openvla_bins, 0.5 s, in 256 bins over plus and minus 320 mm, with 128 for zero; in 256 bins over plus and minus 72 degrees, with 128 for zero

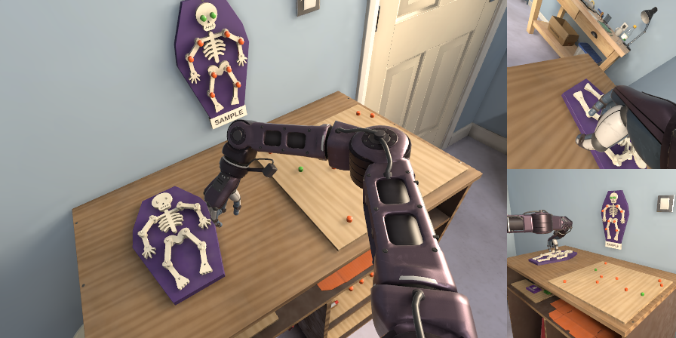R -60 112 686, 12 72 68, -76 51 -41, 22, tips 13 15 105, 13 63 105, 5 37 62, -8 34 55, -18 33 50. Base. Camera 640, -13 -71 -69

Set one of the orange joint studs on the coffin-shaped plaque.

181 120 126 131 139 137 69 128 128 128 128 128 128 128 128 128 128 128 128 128 128 128 128 128 128
